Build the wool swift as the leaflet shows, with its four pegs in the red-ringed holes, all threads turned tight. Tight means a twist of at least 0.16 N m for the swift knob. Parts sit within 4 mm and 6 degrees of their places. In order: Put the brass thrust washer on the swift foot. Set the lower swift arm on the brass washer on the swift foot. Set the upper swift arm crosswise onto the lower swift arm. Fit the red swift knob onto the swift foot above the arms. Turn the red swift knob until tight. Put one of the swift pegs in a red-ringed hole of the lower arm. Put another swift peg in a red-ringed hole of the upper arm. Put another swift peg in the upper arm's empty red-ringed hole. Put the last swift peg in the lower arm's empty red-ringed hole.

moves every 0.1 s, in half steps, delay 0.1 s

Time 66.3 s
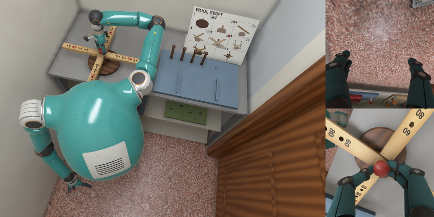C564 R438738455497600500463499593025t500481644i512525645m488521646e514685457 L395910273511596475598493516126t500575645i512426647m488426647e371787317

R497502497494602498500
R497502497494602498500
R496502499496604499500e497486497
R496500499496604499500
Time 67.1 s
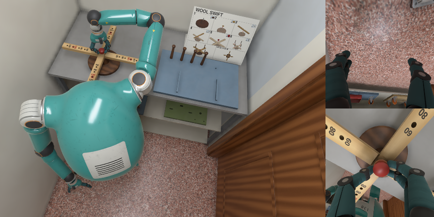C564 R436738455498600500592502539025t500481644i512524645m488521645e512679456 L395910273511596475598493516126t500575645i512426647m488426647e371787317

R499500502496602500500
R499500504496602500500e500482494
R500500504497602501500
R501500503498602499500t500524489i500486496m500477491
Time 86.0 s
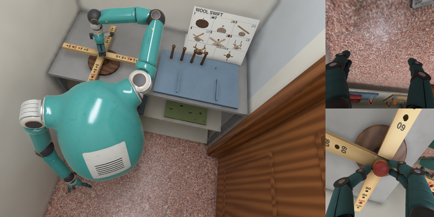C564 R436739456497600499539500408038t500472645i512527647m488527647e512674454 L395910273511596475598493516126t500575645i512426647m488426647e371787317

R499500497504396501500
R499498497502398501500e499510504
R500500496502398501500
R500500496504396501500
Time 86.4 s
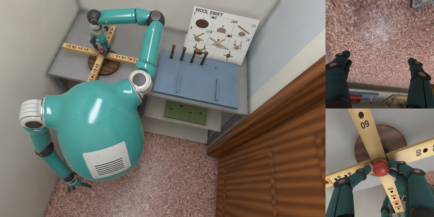C564 R436738455498600499592502462039t500472645i512527647m488527647e512677455 L395910273511596475598493516126t500575645i512426647m488426647e371787317

R501500496504396501500e503512503
R503500497504398501500
R503498497502398501500
R503500499502396501500e503512503
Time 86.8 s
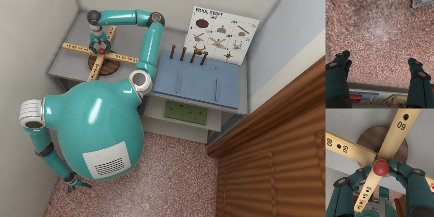C564 R436738454497600500593503538039t500472645i512527647m488527647e512680456 L395910273511596475598493516126t500575645i512426647m488426647e371787317

R503500499504396501500
R504500500504398501500
R504500500502398501500e506510502
R503500499502396501500
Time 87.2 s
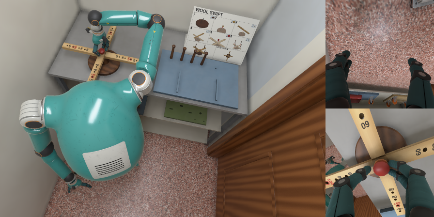C564 R437738454497600500539502592039t500472645i512528647m488527647e513683456 L395910273511596475598493516126t500575645i512426647m488426647e371787317

R504500501504396501500
R504500501504396501500e504510501
R503500503502396501500
R501498503502398501500
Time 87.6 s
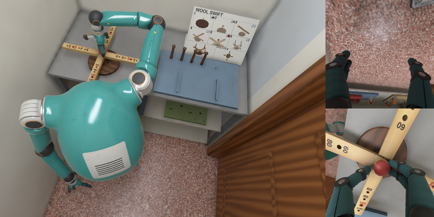C564 R438738454497600499463499593039t500472645i512528647m488527647e514685457 L395910273511596475598493516126t500575645i512426647m488426647e371787317

R500500504504398501500
R500500504504400501500e499508502
R501500503502418501500
R499500502502440501500
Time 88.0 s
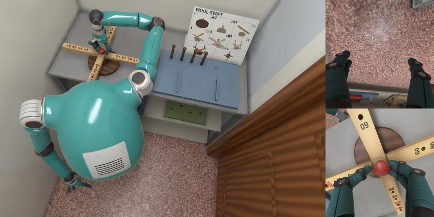C564 R438738455497600499410498543039t500472645i512528647m488527647e514688458 L395910273511596475598493516126t500575645i512426647m488426647e371787317

R499502502503468499500
R500500500
R500500500500500500500
R500500500
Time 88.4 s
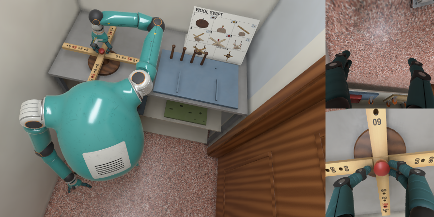C564 R438738455498600500403498524039t500472645i512528647m488527647e514689458 L395910273511596475598493516126t500575645i512426647m488426647e371787317

Rt500504500i500495500m500495500
Rt500510500i500494500
Rt500507500i500499500m500495500
Rt500505500m500499500
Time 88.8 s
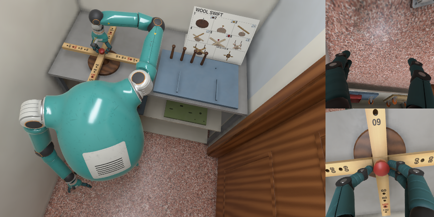C564 R438738455497600499403497524030t500478645i512525647m488524647e514689458 L395910273511596475598493516126t500575645i512426647m488426647e371787317

R503500499500508500500t500505498i500494498m500495498
R501500498498544499500t500516494i500484495m500486495
R500500496496582499500t500521490i500478493m500480493e503486497
R500500496496600499500t500523489i500477492m500479493
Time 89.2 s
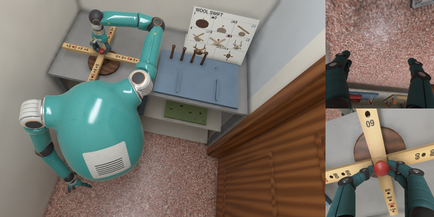C564 R438739455497600499411498545026t500480645i512524646m488522646e514689458 L395910273511596475598493516126t500575645i512426647m488426647e371787317

R500498496498604499500t500525488i500477492m500479492
R500498496496604499500t500527486i500475491m500477491
R500498496496602499500t500528485m500476491e500482496
R499498497496602499500
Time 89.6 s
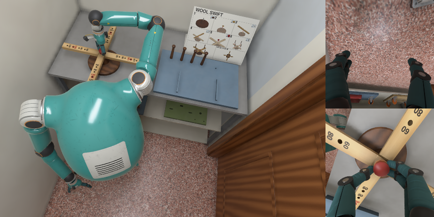C564 R437739455497600499468500595025t500481645i512524646m488522646e514686457 L395910273511596475598493516126t500575645i512426647m488426647e371787317

R499498497496604499500m500477491
R497498497496604499500
R497498497496604499500e497484497
R498498499496604500500
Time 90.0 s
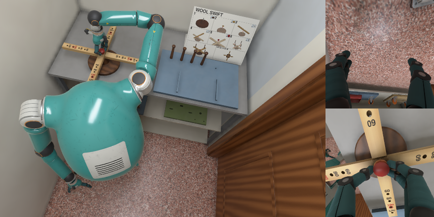C564 R437739454498600500544501590025t500481645i512523646m488521646e513683457 L395910273511596475598493516126t500575645i512426647m488426647e371787317

R498498499496604500500
R498498499496602500500e500486496
R497498501496602500500
R497498501496604500500
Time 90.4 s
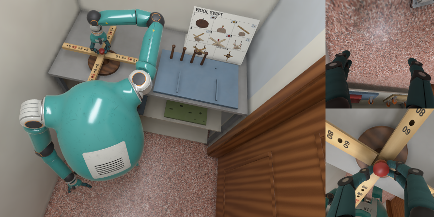C564 R436739455498600500594502534025t500480645i512523646m488521646e512680456 L395910273511596475598493516126t500575645i512426647m488426647e371787317

R499498502495604502500
R499498502495604502500e502486494
R499498502497604501500
R499498502498604499500
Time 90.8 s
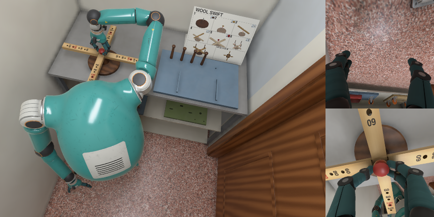C564 R436739455498600499590501457025t500480645i512523646m488521646e512678455 L395910273511596475598493516126t500575645i512426647m488426647e371787317

R501498503497604501500e505484493
R501500503497602501500
R503500503497602501500
R504500501498604499500e503484493
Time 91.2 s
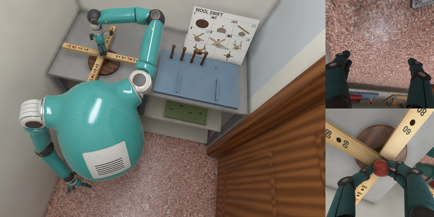C564 R436739456498600499535500406025t500480645i512523646m488521646e512674454 L395910273511596475598493516126t500575645i512426647m488426647e371787317

R504500501498604499500
R504500501498604499500
R504500500498604499500
R504500500498602499500e501482492
